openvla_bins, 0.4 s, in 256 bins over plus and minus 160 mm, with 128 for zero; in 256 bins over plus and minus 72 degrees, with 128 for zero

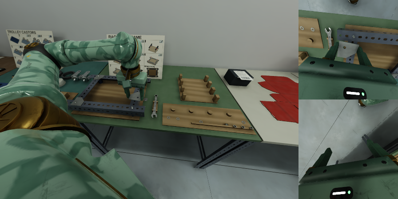R 487 329 16, 1 70 72, -74 -48 47, 110. L -65 -15 462, 1 69 72, -97 -18 19, 57. Base. Head 42 46. Camera 448, 0 -70 -72

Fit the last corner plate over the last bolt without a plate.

128 128 128 128 128 128 255 110 136 135 128 121 121 121 128 128 128 128 128
